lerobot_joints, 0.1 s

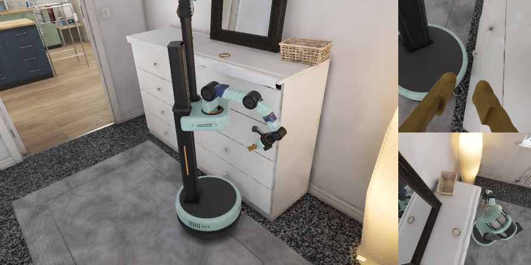R joints 27 84 61 14 79 11, 273 -49 622, -49 51 -71, 71 70 0, 22. Torso joints 568. Camera 175 -1303 1495, -13 84 -52, 99 10 -7
{"j1.pos": 26.6, "j2.pos": 83.8, "j3.pos": 60.6, "j4.pos": 13.5, "j5.pos": 79.3, "j6.pos": 11.1, "grip.pos": 22, "t1.pos": 568.3}

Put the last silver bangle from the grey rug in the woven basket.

{"j1.pos": 26.6, "j2.pos": 82.9, "j3.pos": 61.3, "j4.pos": 13.5, "j5.pos": 79.4, "j6.pos": 11.1, "grip.pos": 22, "t1.pos": 542.7}
